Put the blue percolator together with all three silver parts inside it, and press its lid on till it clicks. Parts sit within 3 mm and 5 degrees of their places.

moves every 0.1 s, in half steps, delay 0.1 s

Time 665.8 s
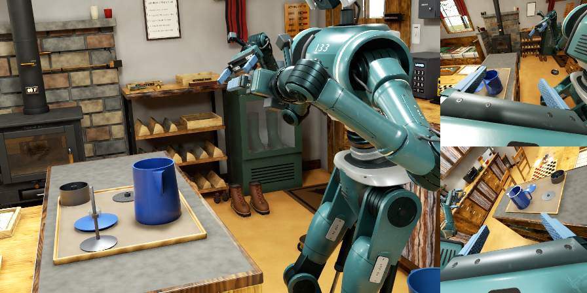C514 R505546659454542421429537561110e563590717 L515541526464521591591531529110e595573482

hold
B501500505
B505500518
B510500535
B514500550
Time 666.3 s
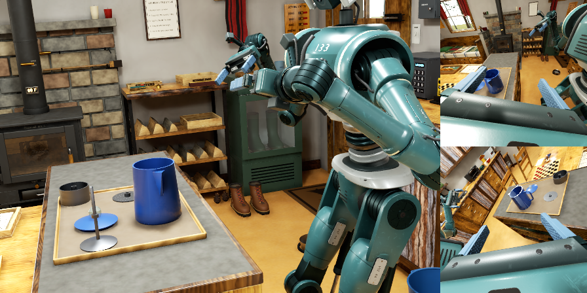C514 R502546656457541420427537558110e559590716 L517540524460521589589531532110e597573482

B517500560
B519500564
B519500564
B516501559
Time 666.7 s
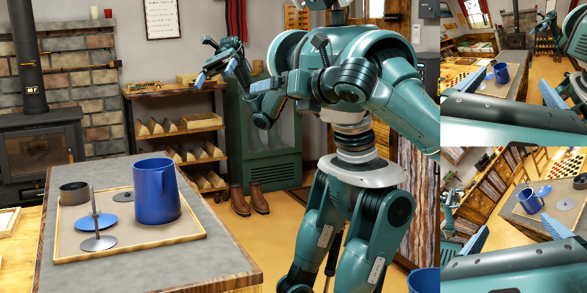C514 R487546637473542413418537544110e534590708 L526541510445521581582531548110e612573484

B513501548
B509500533
B505500516
hold
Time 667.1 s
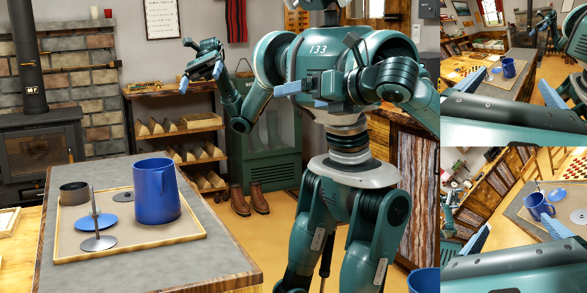C514 R479546622484542411413537532110e514590697 L534541500435521573575531558110e624573487

hold
hold
hold
hold
R483498491502502501500
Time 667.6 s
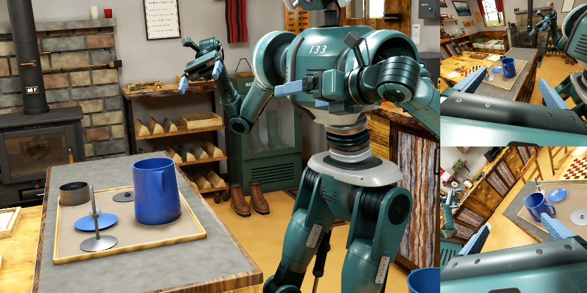C514 R479546622484542410413537533110e513590696 L534541501435521573575531558110e625573487

R462494478506502500500
R438490462511502501500
R425490452513504502500
R425492448515506502500
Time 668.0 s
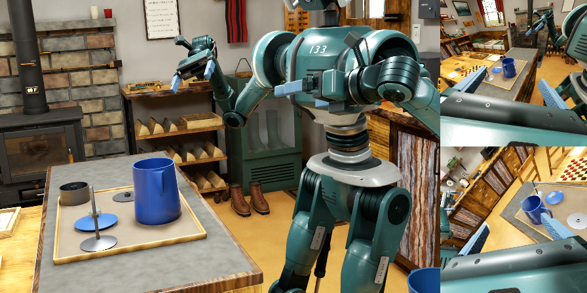C514 R471545617483546413413535535110e506582700 L534541501435521573575531558110e625573487

R430494448515504502460
R434498449513504502460e443410505
R439502452511506501460e442448476
R441502451511506501460e437488444
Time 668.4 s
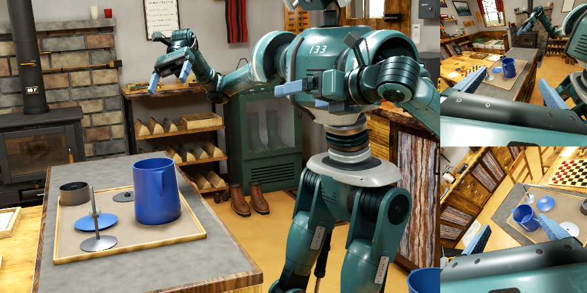C514 R455544606479556420414529542097e492561704 L534541501435521573575531558110e625573487

R438506442513506502460e431506419
R435514430515506502460e431508404
R436520421515506502464
R440524420515506502500
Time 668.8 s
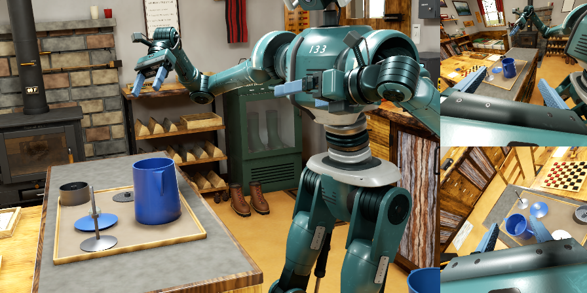C514 R441546594475563427416524549061e477559687 L534541501435521573575531558110e625573487

R444530419515506502500
R449534417516504504500
R455540415516504504500
R459544414515506502500
